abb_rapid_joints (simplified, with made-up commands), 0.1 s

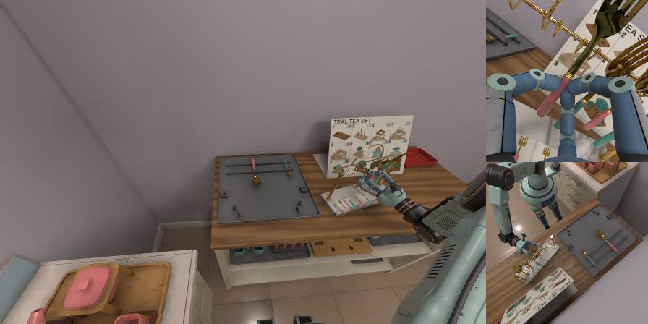R joints 54 52 98 -74 -88 114, 501 -335 137, 93 36 -3, 36 -93 4, 6, tips 0 -17 133, 6 5 132, -6 4 132. Torso joints 279. Base. Head -3 44. Camera 55 205 673, 72 -4 -69, -6 -100 0
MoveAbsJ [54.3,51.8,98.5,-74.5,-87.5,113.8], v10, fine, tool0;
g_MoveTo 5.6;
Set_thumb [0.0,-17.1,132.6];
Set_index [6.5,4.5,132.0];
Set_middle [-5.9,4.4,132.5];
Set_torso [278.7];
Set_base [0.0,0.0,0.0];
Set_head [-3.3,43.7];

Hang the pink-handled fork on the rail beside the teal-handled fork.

MoveAbsJ [53.4,52.6,97.6,-73.7,-87.1,113.7], v80, fine, tool0;
g_MoveTo 0.0;
Set_thumb [0.0,-13.1,130.4];
Set_index [3.2,1.4,128.9];
Set_middle [-2.0,1.1,129.3];
